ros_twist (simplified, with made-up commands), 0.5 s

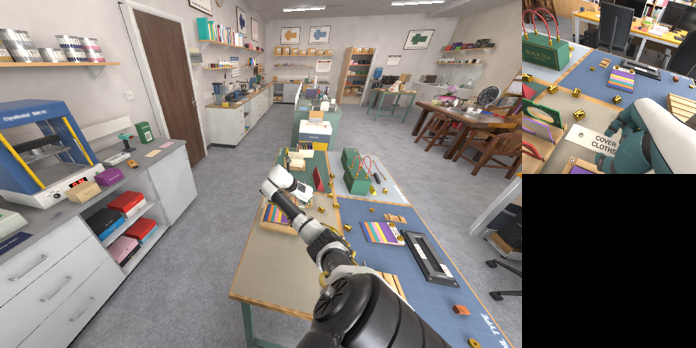R 361 -667 166, 22 -36 -91, -87 -50 -1, 13, tips 15 26 124, 15 65 126, 7 44 67, -10 42 59, -21 41 54. Base. Head -46 32. Camera 55 -70 712, 59 -60 -54, -72 -70 0

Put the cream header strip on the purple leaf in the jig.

twist: {linear: {x: 0.005, y: 0.019, z: -0.053}, angular: {x: 0.00, y: 0.01, z: 0.03}}
gripper: {position: 0.000}
thumb: {thumb_x: 0.000, thumb_y: 0.000, thumb_z: 0.000}
index: {index_x: 0.000, index_y: 0.000, index_z: 0.000}
middle: {middle_x: 0.000, middle_y: 0.000, middle_z: 0.000}
ring: {ring_x: 0.000, ring_y: 0.000, ring_z: 0.000}
little: {little_x: 0.000, little_y: 0.000, little_z: 0.000}
cmd_vel: {linear: {x: 0.000, y: 0.000}, angular: {z: 0.000}}
head: {pan: 0.00, tilt: 0.00}
